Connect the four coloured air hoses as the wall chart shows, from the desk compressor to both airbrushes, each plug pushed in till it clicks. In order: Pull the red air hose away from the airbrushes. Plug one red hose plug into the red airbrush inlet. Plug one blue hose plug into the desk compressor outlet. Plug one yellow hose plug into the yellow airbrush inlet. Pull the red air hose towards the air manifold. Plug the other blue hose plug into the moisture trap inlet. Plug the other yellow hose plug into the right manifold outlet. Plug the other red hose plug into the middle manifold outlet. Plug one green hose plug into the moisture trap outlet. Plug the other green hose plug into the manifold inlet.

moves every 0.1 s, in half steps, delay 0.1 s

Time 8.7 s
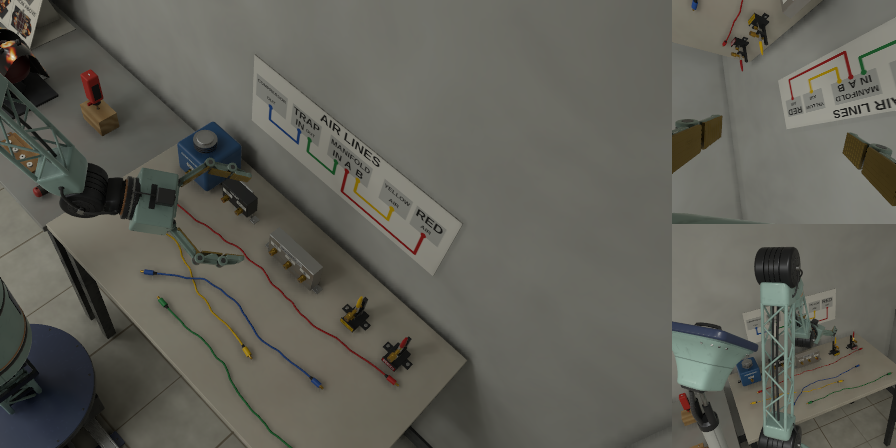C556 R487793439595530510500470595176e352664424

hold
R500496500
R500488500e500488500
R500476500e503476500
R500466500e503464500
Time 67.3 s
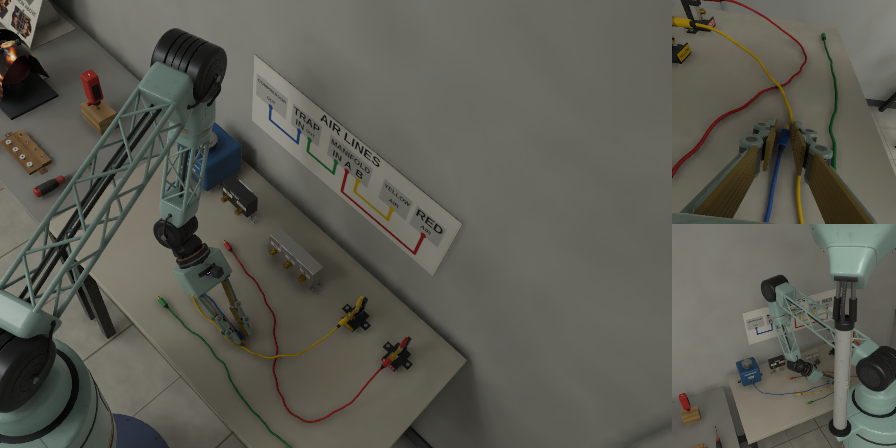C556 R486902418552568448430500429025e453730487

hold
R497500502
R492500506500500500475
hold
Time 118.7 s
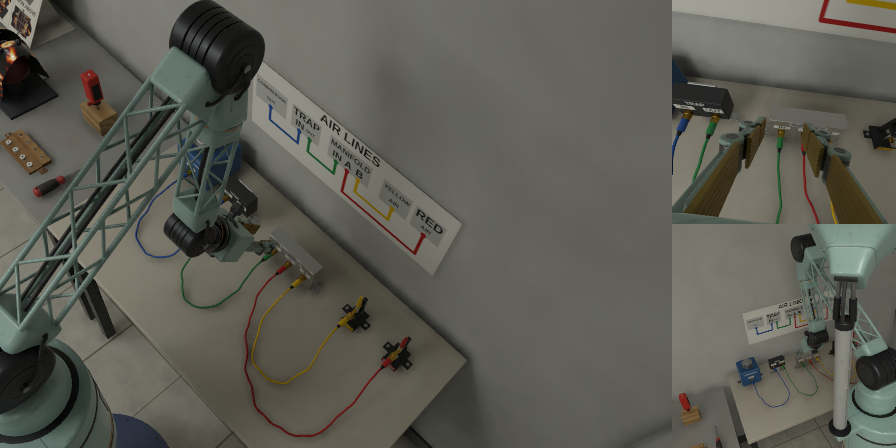C556 R496862470545576547572500431060e473682449

hold
hold
hold
hold
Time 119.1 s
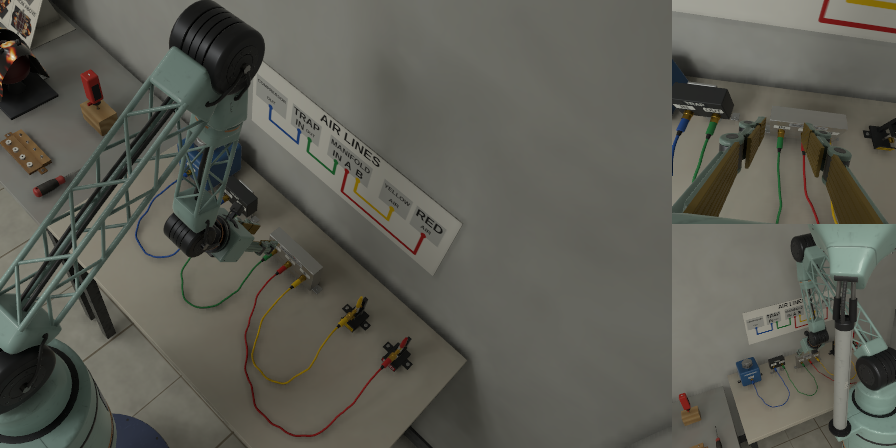C556 R496862470545576547572500431060e473682449

done
